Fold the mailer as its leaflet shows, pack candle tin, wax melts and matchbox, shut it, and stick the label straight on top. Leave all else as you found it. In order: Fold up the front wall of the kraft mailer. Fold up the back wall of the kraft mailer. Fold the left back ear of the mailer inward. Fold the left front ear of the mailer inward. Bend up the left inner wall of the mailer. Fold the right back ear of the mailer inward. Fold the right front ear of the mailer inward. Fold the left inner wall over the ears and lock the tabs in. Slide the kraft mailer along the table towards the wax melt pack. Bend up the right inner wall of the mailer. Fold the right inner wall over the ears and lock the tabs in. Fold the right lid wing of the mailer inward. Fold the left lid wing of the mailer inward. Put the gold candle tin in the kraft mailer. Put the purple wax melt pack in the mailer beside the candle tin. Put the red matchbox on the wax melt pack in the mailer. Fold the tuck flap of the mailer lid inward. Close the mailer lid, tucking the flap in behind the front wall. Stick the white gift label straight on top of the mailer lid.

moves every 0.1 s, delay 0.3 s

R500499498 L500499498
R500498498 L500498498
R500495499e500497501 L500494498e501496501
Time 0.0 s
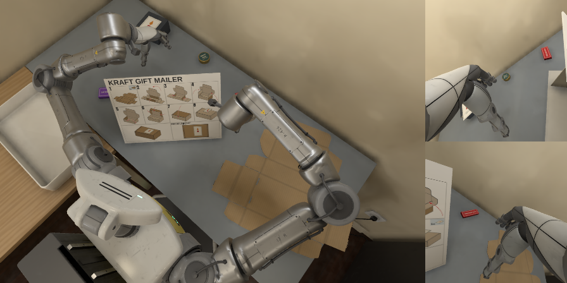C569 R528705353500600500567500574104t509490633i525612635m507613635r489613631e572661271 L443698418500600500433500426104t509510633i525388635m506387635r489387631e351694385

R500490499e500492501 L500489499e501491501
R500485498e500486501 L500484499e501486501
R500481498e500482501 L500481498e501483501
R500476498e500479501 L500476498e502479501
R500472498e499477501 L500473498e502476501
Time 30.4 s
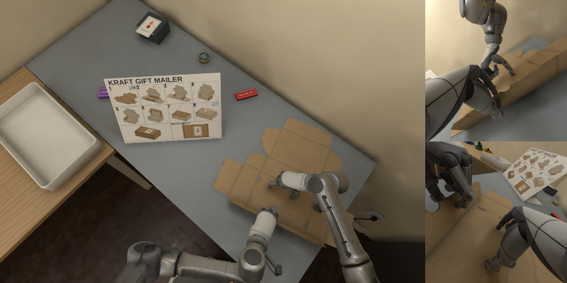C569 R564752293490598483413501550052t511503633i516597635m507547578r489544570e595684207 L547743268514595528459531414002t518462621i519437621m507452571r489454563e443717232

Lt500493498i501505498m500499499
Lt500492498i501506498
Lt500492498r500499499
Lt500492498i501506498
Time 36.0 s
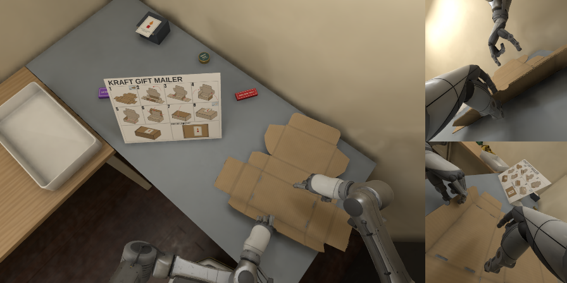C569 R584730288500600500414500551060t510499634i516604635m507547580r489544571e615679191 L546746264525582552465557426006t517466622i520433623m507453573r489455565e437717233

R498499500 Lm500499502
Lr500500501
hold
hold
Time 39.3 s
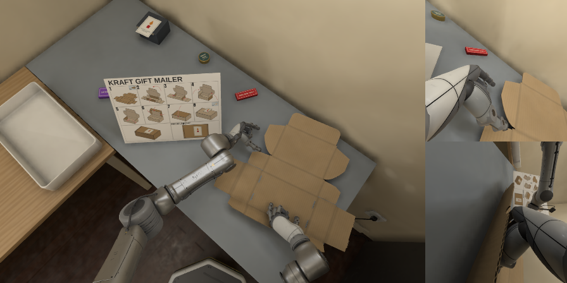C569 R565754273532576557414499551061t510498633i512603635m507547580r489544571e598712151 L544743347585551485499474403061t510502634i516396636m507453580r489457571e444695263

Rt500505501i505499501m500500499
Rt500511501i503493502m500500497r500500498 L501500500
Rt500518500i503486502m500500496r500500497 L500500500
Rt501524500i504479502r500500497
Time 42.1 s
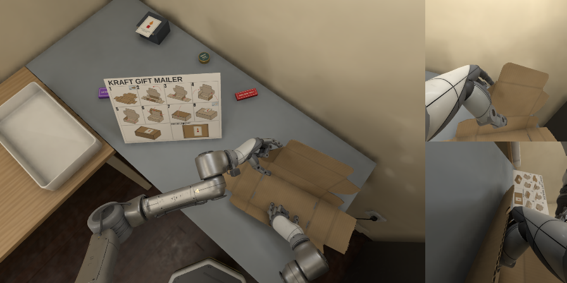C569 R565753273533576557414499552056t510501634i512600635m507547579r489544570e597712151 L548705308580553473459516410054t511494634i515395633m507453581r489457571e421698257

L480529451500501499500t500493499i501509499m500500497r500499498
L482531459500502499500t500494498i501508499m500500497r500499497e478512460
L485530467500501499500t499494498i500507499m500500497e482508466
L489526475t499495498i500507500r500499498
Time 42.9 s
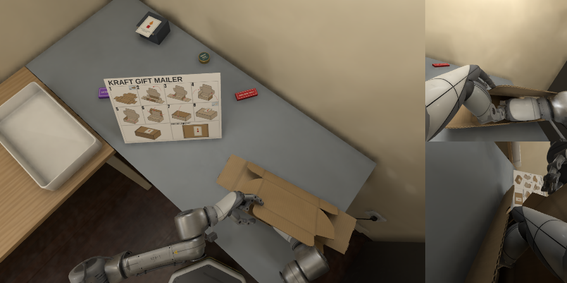C569 R565753273533575557414499551056t511502634i512601635m507547579r489544571e598712151 L533721270582552475459521411028t514477632i517413635m507453573r489455565e404715220

L519466538t498506501i500502500m500500497
L521465547498500501500t497507501i499496500m500500499
L523470551t498508501i499494500m500501504r500502504
L523478555499500501500t498512501i499489500m500499508r500501506
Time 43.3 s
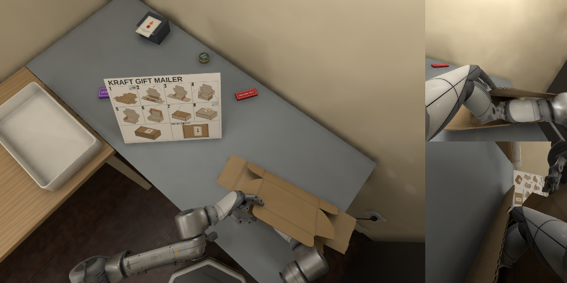C569 R565753273534575557414499551056t511502634i512601635m507547579r489544571e597712151 L534719271582551474459522412022t515474631i517418635m507452571r489454563e406714225

L523485556499500501500t498512501i500489500m500499508r500502509
L520495556498499502500t499510501i500491500m500500507
L517505553497499502500r500502505e521469539
L513512548496499502500r500500504e518470534
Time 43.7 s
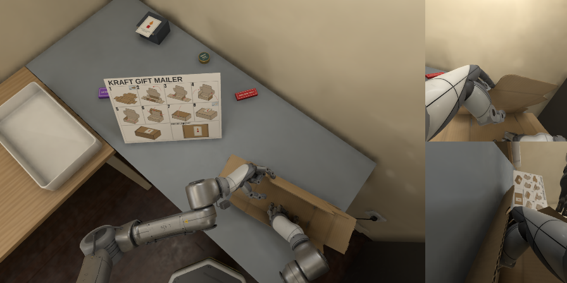C569 R565753273533575557414499551057t510501634i512600635m507547579r489544571e598712151 L544706293581552472458519411037t513486633i516412635m507453573r489455565e415705247

L510517542495499502500t500501500i500499500e517474528
L507519533t500501500i500499501
L504520524495498501500
L495514521t500499500i500502501r501500499
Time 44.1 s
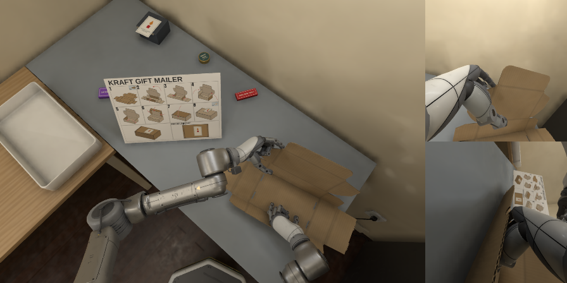C569 R565753273533575557414499551057t510501634i512600635m507547579r489544571e597712151 L551704315580553471457516411052t511496634i516402635m507453580r489457572e423692264

L479508523t500499500i499504500r501500499
L467507526r500500498
L462507528500500501500
L463511527498501504500e488466516
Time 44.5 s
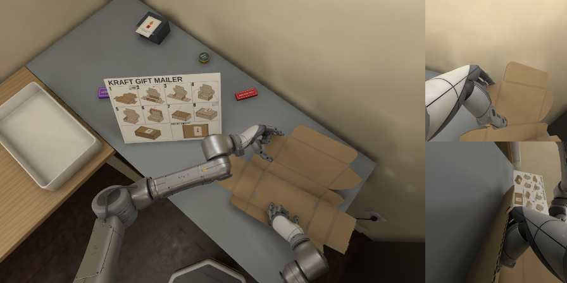C569 R565753273533576557414499551057t511501634i512601635m507547579r489544571e598712151 L553711327579552469458510410054t511496634i516400636m507453580r489456573e427685271

L464517522495503507500i501499500e496484507
L473525506491507511500
L483532493488511516500
L492538484485513520500
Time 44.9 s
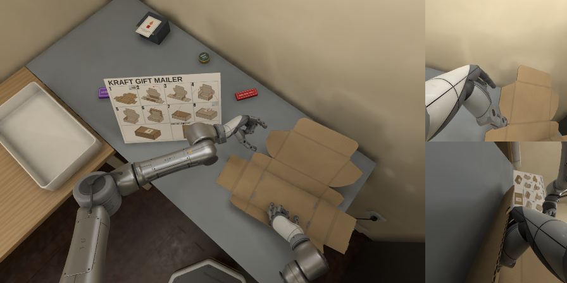C569 R565753273533576557414499551057t510501634i512600635m507547579r489544571e598712151 L538715338579554469458509410051t511496634i515403636m507453580r489456572e420671278

L496540481485513521500
L494540479488510518500
L492539478493506511500
L491531482497503505500e507509496
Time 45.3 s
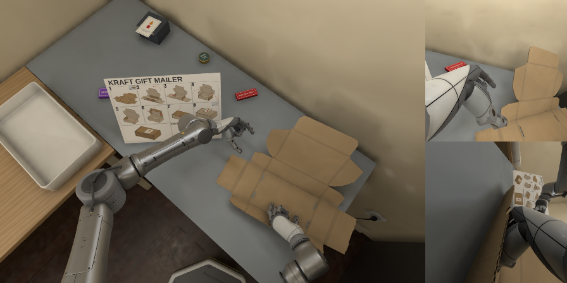C569 R565753273533576557414499551057t510501634i512600635m507547579r489544571e598712151 L529726338565560453449490415051t511496634i516403636m507453580r489456572e425670279

L495515490
hold
hold
hold
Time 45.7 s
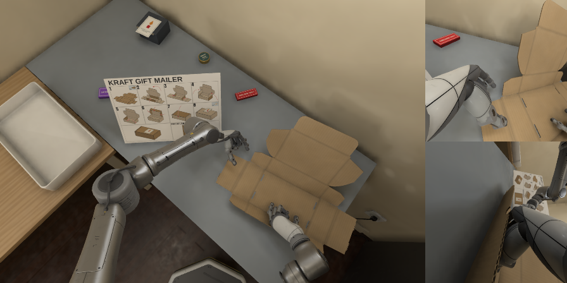C569 R565753273533576557414499551057t510501634i512600635m507547579r489544571e597712151 L526742329546562437443466425051t511496634i517403636m507453580r489456572e432673279

hold
L512501497500501501500
L524502495500502501500
L531502493500503500500
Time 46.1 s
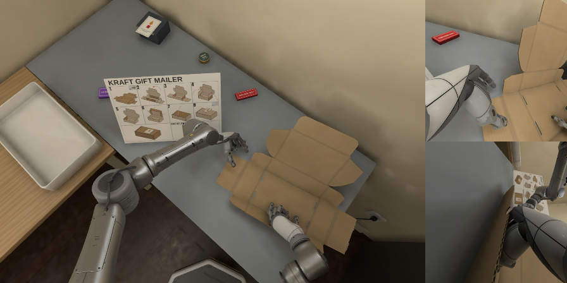C569 R565753273533576557414499551057t510501634i512600635m507547579r489544571e597712151 L525744327546563437443466425051t511496634i517403636m507453580r489456572e432672279

L528501492500503500500
L515496488
L501492483
L491489479501500500500
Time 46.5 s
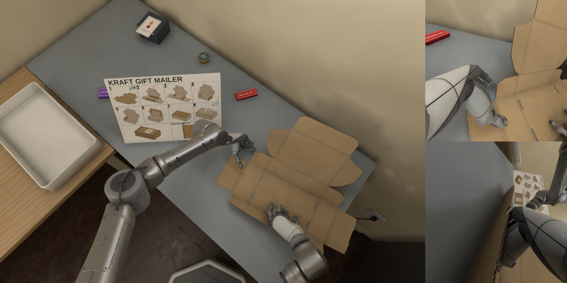C569 R565753273533576557414499551057t510501634i512600635m507547579r489544571e597712151 L534745326543562435441465427051t511496634i517403636m507453580r489456572e440673279

L490488475e468493502
L495487472e473491502
L501488471e480492501
L510489472i500503500e491495501
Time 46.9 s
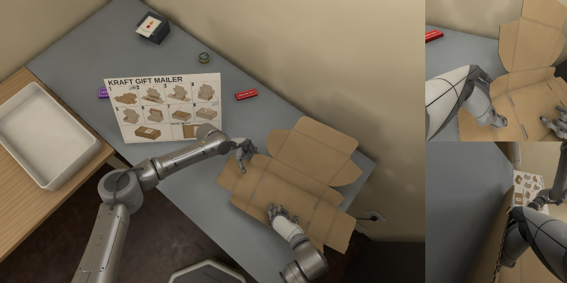C569 R565753273533576557414499551057t510501634i512600635m507547579r489544571e597712151 L535743320542563435440466427052t511496634i516402636m507453580r489456572e435672279

L516491474e500498501
L522495477i500503500e509501501
L525498481e516504501
L528503486i501502500e522506500
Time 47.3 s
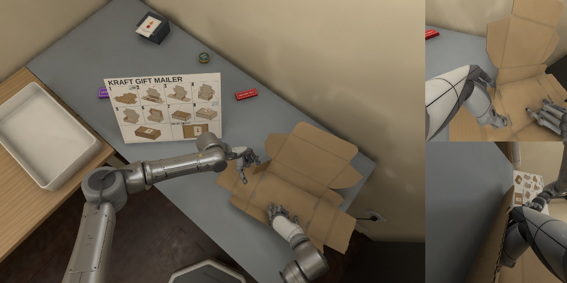C569 R565753273533576557414499551057t510501634i512600635m507547579r489544571e598712151 L535738309543564436441466427052t511496634i516401635m507453580r489456572e426669280

L528506492
L526509497
L522510501
L517510503i500499500
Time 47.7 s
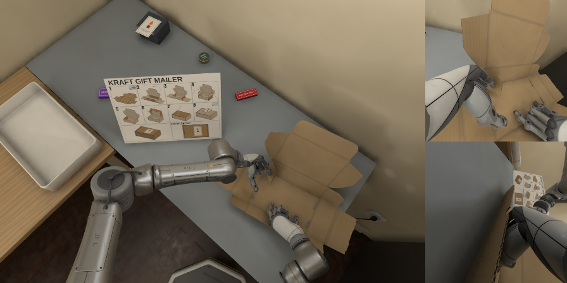C569 R565753273533576557414499551057t510501634i512600635m507547579r489544571e598712151 L546738301542563435440466428051t511496634i516404635m507453580r489456572e431670281

L512508503i500498500
L508506504
L504503503i500498500
L494496498i500498500
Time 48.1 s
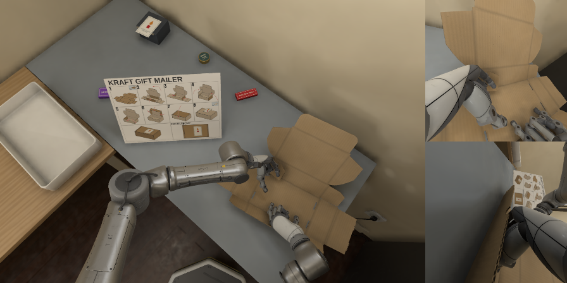C569 R565753273533576557414499551057t510501634i512601635m507547579r489544571e598712151 L555742302542563435440466428050t511496634i516405635m507453580r489456572e441673280

L484489494i500497500
L474485495
L468485499
L466490506i499500500e471489502
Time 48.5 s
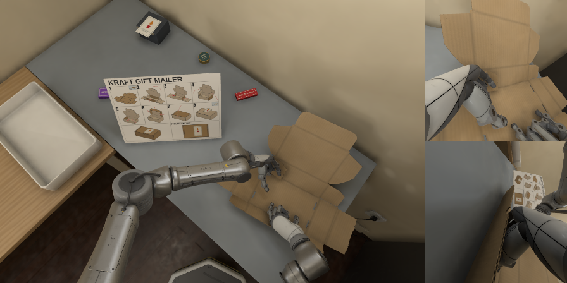C569 R565753273533576557414499551057t511501634i512601635m507547579r489544571e597712151 L555742302542563435440466428051t511496634i517403635m507453580r489456572e443673279

L465494512i500501500
L463493515501500499500i500501500
L460491514504499498500t500499500i500502500
L460491505512497495500
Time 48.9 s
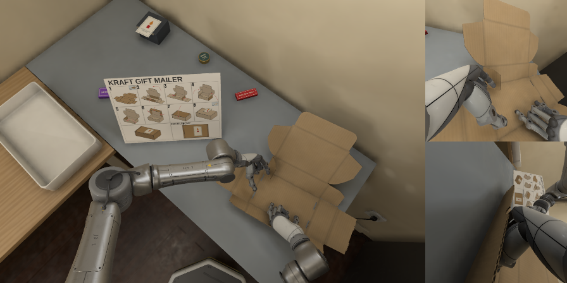C569 R565753273533576557414499551057t511501634i512601635m507547579r489544571e598712151 L542737303543563436440466427052t511496634i516401635m507453580r489456572e430670280

L464493493519496491500t500492500i500508500m500500499r500500499
L471495482523496489500t500499500i500502500m499500500r500500499
L477496478524495488500t500498500i500503500m499500500
L480497478524494487500t500502500i500498500m500500501r500500501
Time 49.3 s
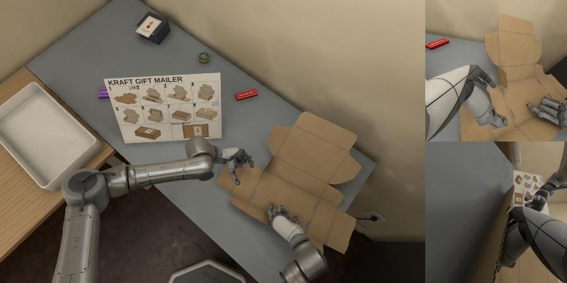C569 R565753273533576557414499551057t510501634i512600635m507547579r489544571e597712151 L528734308546567442441474423051t511495634i516403635m507453580r489456572e415666278

L479500479524494486500r500500501
L480508478524494487500
L482519478521495489500
L490530481514496493500
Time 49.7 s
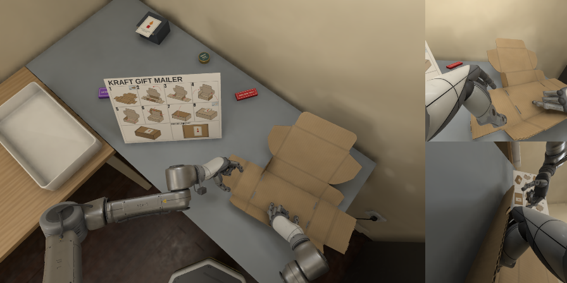C569 R565753273533576557414499551057t510501634i512600635m507547579r489544571e598712151 L516732301562574473446515417046t512492634i516406635m506453580r489457571e395683259

L497536486
L502526492502499498500
L502511496
hold
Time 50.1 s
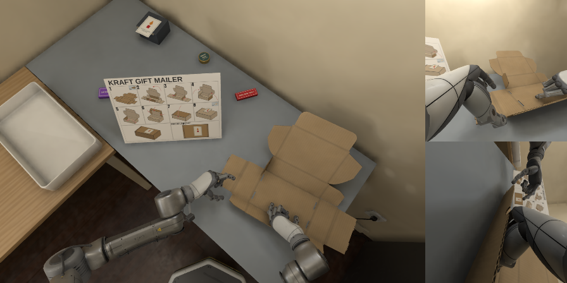C569 R565753273533576557414499551057t510501634i512600635m507547579r489544571e598711151 L511739295571570495454540421047t511493634i516406635m507453581r489456572e392705229

hold
L516500490
L530499483
L530495490
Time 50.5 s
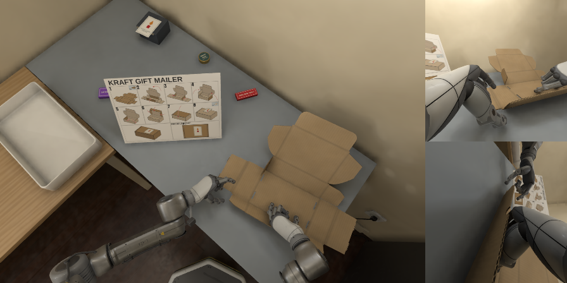C569 R565753273533576557414499551057t510501634i512600635m507547579r489544571e597711151 L511745293572569497455543421047t511493634i516406635m507453581r489456572e394709224

L520490504
L515487516
L515486519
L519485517
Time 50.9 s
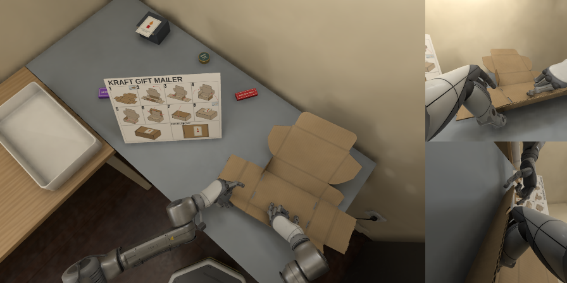C569 R565753273533576557414499551057t510501634i512601635m507547579r489544571e597712151 L521744289572569497455543421047t511493634i516406635m507453581r489456572e401713221

L524486512
L528487504t500497500
L529490497
L529494491t501496500
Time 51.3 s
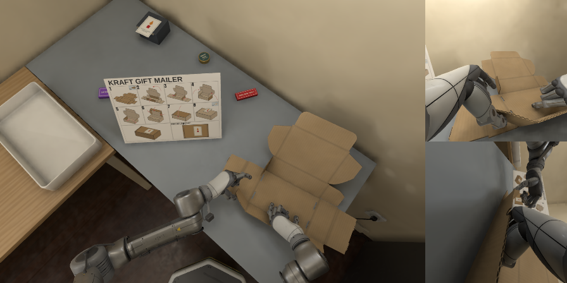C569 R565753273533576557414499551057t510501634i512600635m507547579r489544571e598711151 L526740295572569496455542421049t511495634i516406635m507453581r489456572e406712230

L528498487
L524503483
L520507480
L515510479
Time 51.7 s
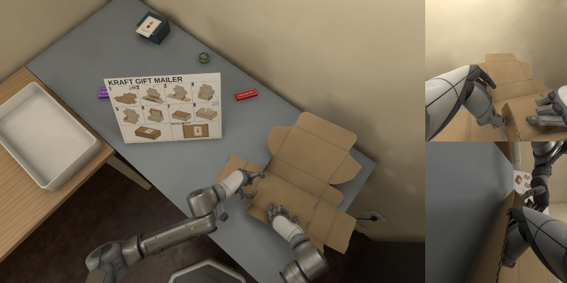C569 R565753273533576556414499551057t510501634i512600635m507547579r489544571e598711151 L539736295572569496455543422048t511493634i516406635m507453581r489456572e416714232

L510511480
L505511484
L503509488t500501500
L501507492t500502500
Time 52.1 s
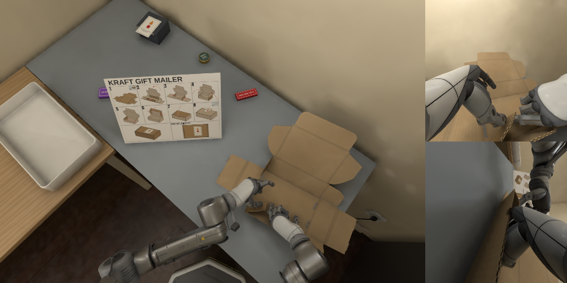C569 R565753273533576557414499551057t510501634i512600635m507547579r489544571e597711151 L547738288572569496455543421045t512491634i516406635m507453581r489456572e424719225

hold
L498496505t500502500
L496489514
L490484522t500502500e488489528
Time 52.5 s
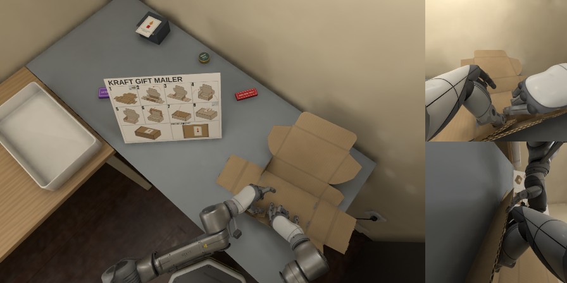C569 R565753273533576557414499551057t510501634i512601635m507547579r489544571e597711151 L548742283572569496455543421045t512491634i516406635m507453581r489456572e427721219

L484484526t500502500
L476489525
L471492522t500498498i500501498
L469488521t501495495i500505495
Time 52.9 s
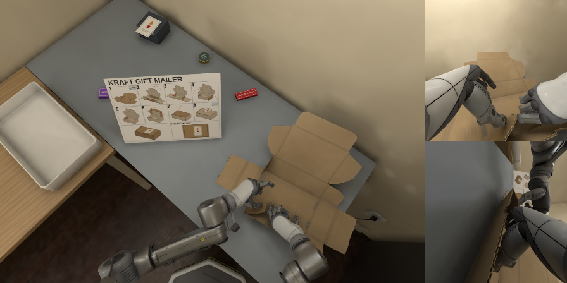C569 R565753273533576557414499551057t511501634i512601635m507547579r489544571e597712151 L546738289572569497455543421047t512492634i516406635m507453581r489456572e424719225

L471482521501503501500t502491492i500508492
L474484521506511503500t502491490i500509490
L476491521510519505500t501496495i500504495
L480499519513524506500t501498497i500503497
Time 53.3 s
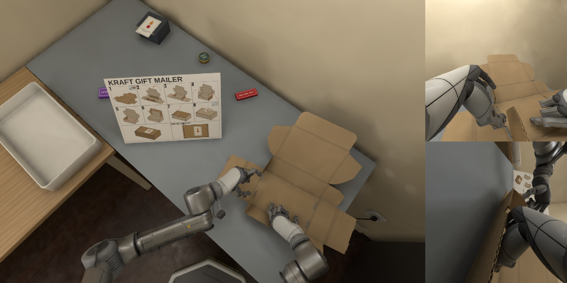C569 R565753273533576557414499551057t510501634i512601635m507547579r489544571e598712151 L534733298572569496455543422041t512489631i516410632m507453581r489456572e413713234

L484504516513526507500t500499500i500501500
L486506513514527507500t500497503i501506499m500500498r500500499
L487506513514527507500t500501501i500501499m500500499r500500499
L487506512514527507500t500499499i500499500r500501500e529446539
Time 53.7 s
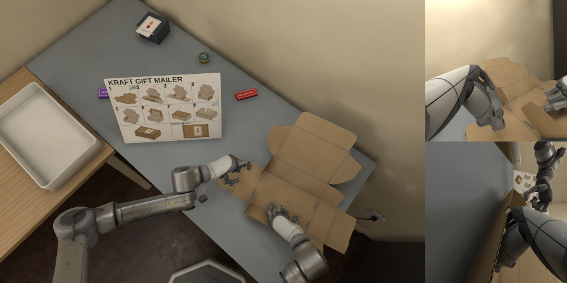C569 R565753273533576557414499551057t510501634i512600635m507547579r489544571e598712151 L525731306565575489433549444031t514482623i516417624m507453581r489456572e400690256

L488506512514527508500t500500497i499497500m500500501r500500501
L488508510514527508500i500499500
L489507510514528508500
L490510509514528508500
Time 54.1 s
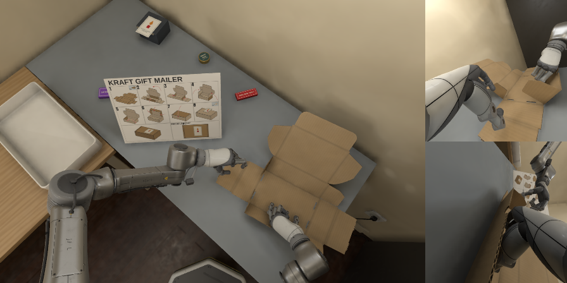C569 R565753273533576557414499551057t510501634i512600635m507547579r489544571e598712151 L520733310554582484417550477029t514482624i517419624m507453579r489457571e406663277

L491513508513526507500
L495521505509519505500
L498526502505511504500
L501520499502505502500
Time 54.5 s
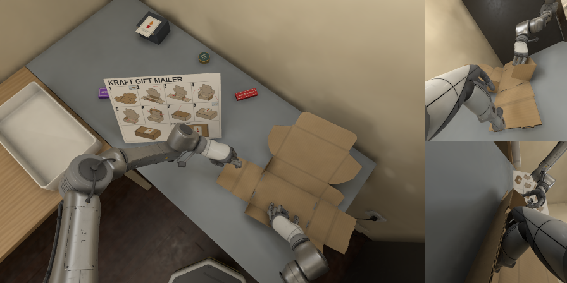C569 R565753273533576557414499551057t510501634i512600635m507547579r489544571e598712151 L514737315539591484411542519029t514481622i517418624m507453580r489457572e419654285

hold
hold
hold
R501509498 L500510499
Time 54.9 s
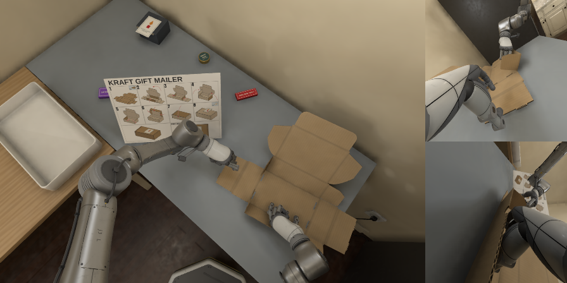C569 R565753273533576557414499551057t510501634i512600635m507547579r489544571e597712151 L512746317532594485415535539029t514481622i517418624m507453580r489457572e429658285

R501510498 L500520499
R500511498 L501522499
L503516499
R499511499 L506509496
